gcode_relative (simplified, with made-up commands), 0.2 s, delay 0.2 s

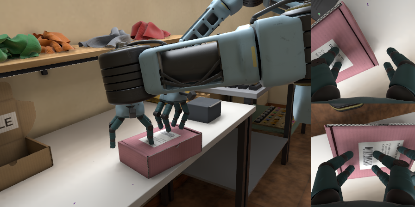R 492 -18 95, 3 14 -99, 20 97 14, 39, tips 18 -27 131, 19 28 131, -19 27 131, -19 -28 132. L 548 114 83, 3 2 -100, 67 75 3, 98, tips 19 57 131, 19 -58 131, -19 -58 131, -19 57 131. Base. Camera 7 653 428, 60 -74 -30, -79 -62 -5

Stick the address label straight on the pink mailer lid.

T1 G91 G1 X-6.7 Y-35.0 Z23.2 A5.8 B-1.2 C0.2 S39.0
T2 G91 G1 X-4.8 Y-23.4 Z7.1 A0.0 B0.1 C0.3 S89.6
T2 M100 (index) 0.0 -1.7 -0.3
